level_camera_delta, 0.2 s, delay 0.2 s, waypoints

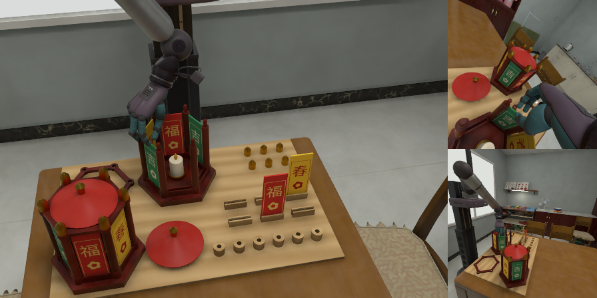R -182 757 919, -1 100 -6, -69 -5 -72, 8, tips 17 38 122, 22 62 124, 4 61 121, -10 40 66, -21 39 60. Base. Camera 1756, 0 65 76, 100 0 0

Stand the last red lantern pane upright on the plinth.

R605448468502464500515t498490503i502504501m502505503r500500500l499501499 B500501500
